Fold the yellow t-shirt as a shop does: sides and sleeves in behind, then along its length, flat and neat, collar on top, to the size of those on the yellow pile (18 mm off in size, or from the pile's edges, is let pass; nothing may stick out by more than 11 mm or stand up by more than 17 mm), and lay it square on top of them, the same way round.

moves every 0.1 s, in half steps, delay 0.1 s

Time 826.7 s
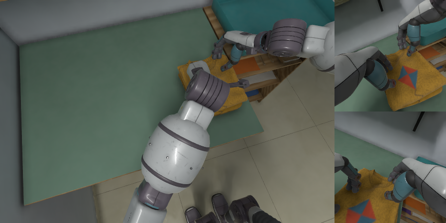C568 R554655369474596490465500594038t521529653i530587655m506587655e689593316 L530656341523597507529500404037t521471653i530413655m506413655e476642214

R544496502497506506500 L464498513502492490500
R549498503495506507500 L457498514502492490500
R553498506496506509500 L456496515503492489500
R551500502496506509500 L459498513503492489500
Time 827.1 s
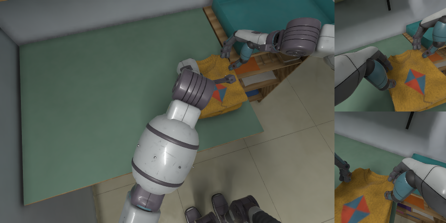C568 R562654369469594489469501595038t521529653i530587655m506587655e696590312 L523655343529595509534499406037t521471654i530413655m506413655e474641212

R546500501497506506500 L463500511502492492500
R539502502497506506500 L467504511502492492500e490496490
R530510502497506506500 L474512507502494492500
R524518503 L478518505502494495500
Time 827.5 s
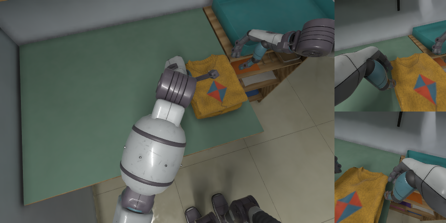C568 R571654370463592488473502596038t521529653i530587655m506587655e704585307 L515655346535593513539498408037t521471654i530413655m506413655e472640210

R519524501499502503500 L482522505503496496500
R514524501499502503500 L487522505503496496500
R513524500498502501500 L488520504501496497500
R510518502498502501500 L492514502501498497500
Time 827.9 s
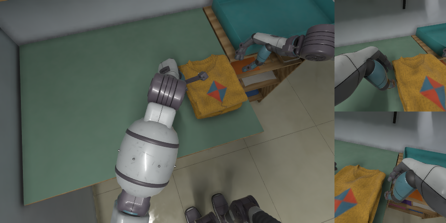C568 R576659370460591488476503597038t521529653i530587655m506587655e707585304 L511660347538591516543498410037t521471654i530413655m506413655e472641207

L496508502
hold
L500500500
hold
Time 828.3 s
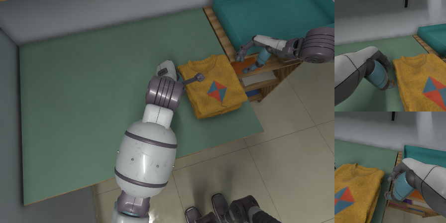C568 R577660370460591487476503597038t521529653i530587655m506587655e707585303 L510661348539591516543497410037t521471654i530413655m506413655e472641206

R501502497
R501504493501500497500 L503502496499500503500
R500504487503502496500 L505504493498500505500
R501506481503502494500e499502498 L506506490498500508500
R502508478504502491500 L505508488498498508500
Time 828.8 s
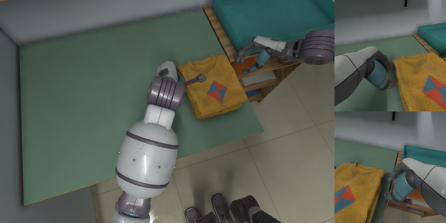C568 R577661368462592489477502597038t521529653i530587655m506587655e707586303 L511662347537592515543498410037t521471654i530413655m506413655e472641206

R501508477504502491500 L506508486498498508500
R502512474503502489500 L508510485497500511500
R502510474503502489500 L508508485497500511500
R501510472504502491500 L509510486497500511500
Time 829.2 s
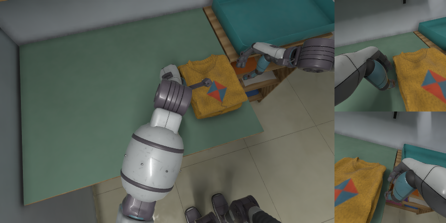C568 R578663364467594492479501598038t521529653i530587655m506587655e707587302 L512664344531594514544499410037t521471654i530413655m506413655e473641205

R502512474504502491500 L508512485497500511500
R500510475503502489500 L508510485497500511500
R501508477503502489500 L507508487497500511500
R502508478504502491500 L506508490498500508500
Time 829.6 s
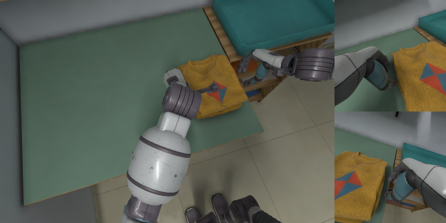C568 R578665358474596495480500598038t521529653i530587655m506587655e706590301 L513666340523597512544501410037t521471654i530413655m506413655e475642204

R502508483503502494500 L507506492498500505500
R499506489503502496500 L505504493498498505500
R494500494 L505502497
R493500495 L505500502
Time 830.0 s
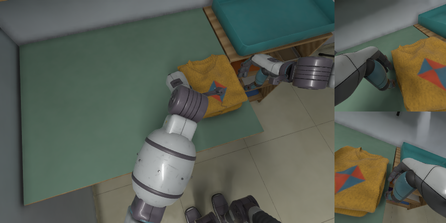C568 R579667355479598498482498598038t521529653i530587655m506587655e705592300 L514667338518598511545502411037t521471654i530413655m506413655e476643203

R492500498 L506498503
R490498498 L506498503
R489496497 L508498502
R488496495 L510498502
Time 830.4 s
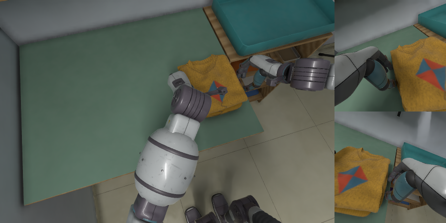C568 R577666354479598498482498598038t521529653i530587655m506587655e703594300 L515667339517598511545502411037t521471654i530413655m506413655e477643205

R488498495 L510498502
R487496498e490502510 L508498502
R489494497 L506496503
R492494498 L506496503
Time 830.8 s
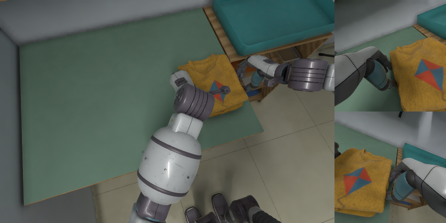C568 R574666353479598498482498598038t521529653i530587655m506587655e702595301 L517667339517598511545502411037t521471654i530413655m506413655e478644205

R494496497 L506496503
R494498497 Lt501501500
L503500501t502501499
hold
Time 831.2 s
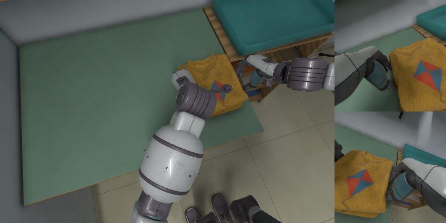C568 R573665352479598498482498598037t520529653i530587655m506587655e701595302 L518666340517598511545502411037t520471653i530413655m506413655e479644206

hold
Rt502499500
hold
Rt503499500 Lt502500501i500499500
hold
R498500501t503499501
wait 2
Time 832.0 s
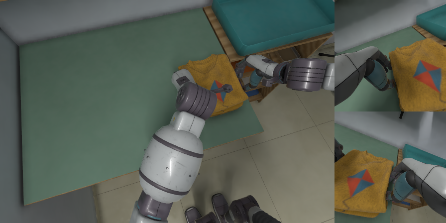C568 R573665352479598498482498598038t521528653i530587655m506587655e701595302 L518666340517598511545502411038t521471653i530412655m506413655e479644206

hold
Rt503500500
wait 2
Lt502501501
Rt503500500
R504502503 L497502499t502502500
R512502505 L489504497e486494494
R520502508 L481502494
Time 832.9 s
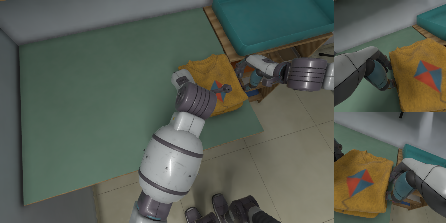C568 R574665353479598498482498598038t523528653i530587655m506587655e702595302 L517666339518598511545502411039t523472653i530412655m506413655e478643206

R523500508t499500500 L478500493t499500500
R523500508498500501500t498500500 L484500495501500497500i500501500
R518500508497498504500 L489500501501502493500t498499500
R511498512497498506500 L492498506503502489500t499499500
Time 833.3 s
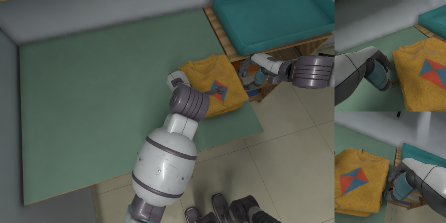C568 R578665354478598497482499598038t522528653i530587655m506587655e705592301 L514666339519598511545501411039t522472653i530413655m506413655e475643204

R507498517496498509500 L491498509503500489500
R505496522495498512500 L492496511503500489500
R503494528496498514500 L491494514502500487500
R501492531496496514500 L491492516502500487500
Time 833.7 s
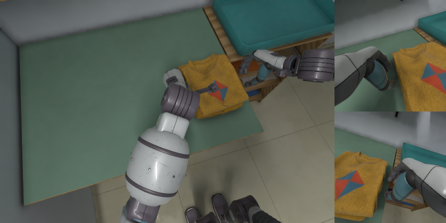C568 R579664358471596494480500598038t522528653i530587655m506587655e708589300 L513665341527595513544500410038t521471653i530413655m506413655e474642203

R497490533495496512500 L492490518503500489500
R496490534494498510500 L492490518504500491500
R494490535496498509500 L492490518504500491500
R494490531498498508500 L492490518502502492500
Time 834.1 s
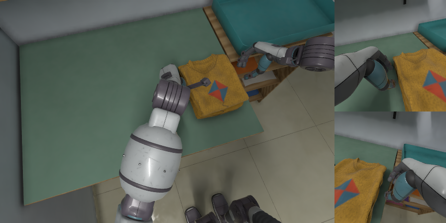C568 R578662366463592489477502597038t522528653i530587655m506587655e708586302 L511663345536592515544498410038t521471653i530413655m506413655e473641205

R494490526498500508500 L492490515502502492500
R496494518498500505500e497492511 L496494509
R499498507
L500500500
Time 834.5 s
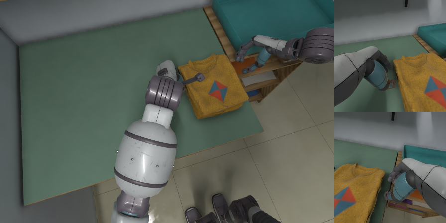C568 R577660370460591488477503597038t522528653i530587655m506587655e707585304 L510661348539591516543497410038t521471653i530413655m506413655e472641207

hold
L500500500
hold
R499502498 L502500499
R501504493501500497500 L502502492499498503500
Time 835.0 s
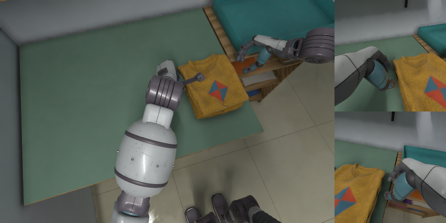C568 R577660370460591488477503597038t522528653i530587655m506587655e707584304 L510661348539591516543497410038t521471653i530413655m506413655e472641207

R501504486503498496500 L505504484
R503504480502498495500 L509506479498498505500
R506506477502498495500 L508506477499498507500
R504508473503498494500 L510506476498498508500
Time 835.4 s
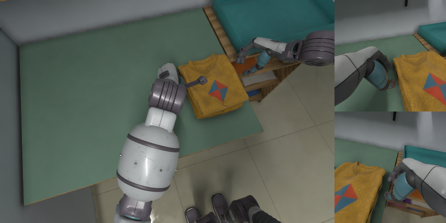C568 R577661367462592488476502597038t522528653i530587655m506587655e708585303 L511662345536592516544498410038t521471653i530413655m506413655e473641204

R505510470504498491500 L511508474497498506500
R504510469504498491500 L513506473498498508500
R504508469504498491500 L511506474496498509500
R505510468504498491500 L512508476496498509500
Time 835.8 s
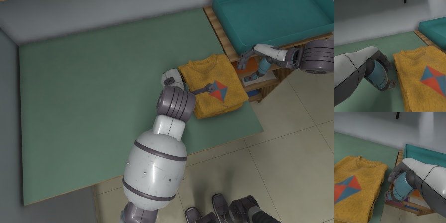C568 R579663360468594491475501597038t522528653i530587655m506587655e709586301 L513664338530594515546499411038t521471653i530413655m506413655e475643200

R504510466504498491500 L511506478497498511500e504500491
R505510468502498492500 L509506479497498511500e503500494
R505508470503498494500 L508504482498498508500e506502494
R504510473502498492500 L509506484498496508500e509504495
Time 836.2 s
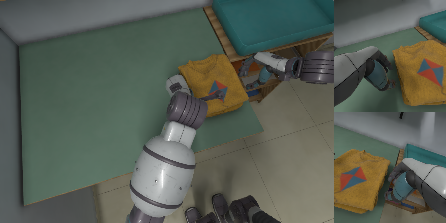C568 R580665354474596493473499596038t522528653i530587655m506587655e709587299 L515665334523596513547501412038t521471653i530413655m506413655e476643198

R503504476503498494500 L509502486498498508500e509504500
R503504480503498494500 L509502491497498506500e509504500
R503508485 L510506493
R498502492 L512502498
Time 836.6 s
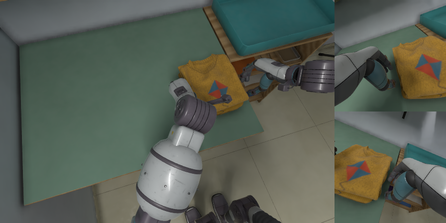C568 R581667349479598495472498596038t522528653i530587655m506587655e710588298 L517666331518598512549502413038t521471653i530413655m506413655e478644197

R494502494 L515502499
R491500496
R492500498
R489498497
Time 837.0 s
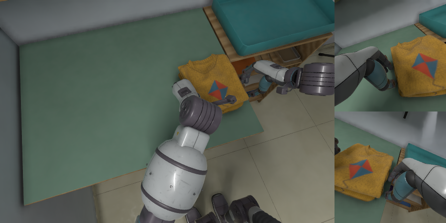C568 R580667347479598495472498596038t522528653i530587655m506587655e709589298 L519666330518598512549502413038t521471653i530413655m506413655e480644198

R488498495
R488496495
R489496497
R489496497
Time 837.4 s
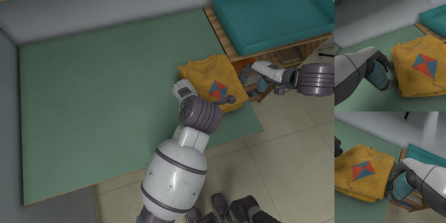C568 R578666347479598495472499596038t522528653i530587655m506587655e707591298 L519666330518598512549501413038t521471653i530413655m506413655e479644198

R489496497
R490496498
R492496498
R492496498
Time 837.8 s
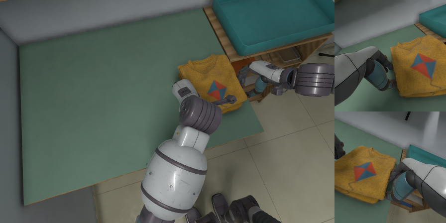C568 R575665346479598495472498596038t522528653i530587655m506587655e706592299 L519666330518598512549501413038t521471653i530413655m506413655e479644198

R494496497
hold
R497500499
Lt501500500
